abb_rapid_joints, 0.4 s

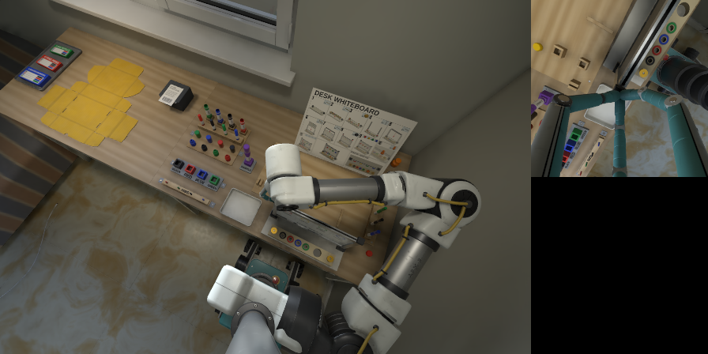R joints 112 16 -76 132 113 -93 -60, 336 76 249, 0 0 -100, -100 3 0, 0, tips 0 -5 199, 6 3 199, -4 3 199. Torso joints 263. Base. Camera 126 19 1015, 33 16 -93, 42 -91 0
MoveAbsJ [111.6,16.3,-76.4,132.1,112.7,-93.0,-60.0], vmax, fine, tool0;
g_MoveTo 0.0;
Set_thumb [0.0,-5.0,199.2];
Set_index [5.7,3.2,199.2];
Set_middle [-3.9,3.1,199.2];
Set_torso [262.7];
Set_base [0.0,0.0,0.0];

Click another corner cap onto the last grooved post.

MoveAbsJ [111.0,16.2,-78.8,132.9,110.8,-91.5,-60.1], vmax, fine, tool0;
g_MoveTo 8.7;
Set_thumb [0.0,8.0,195.2];
Set_index [-9.3,-5.8,193.2];
Set_middle [12.1,-6.9,193.2];
Set_torso [261.5];
Set_base [-0.1,0.0,0.0];
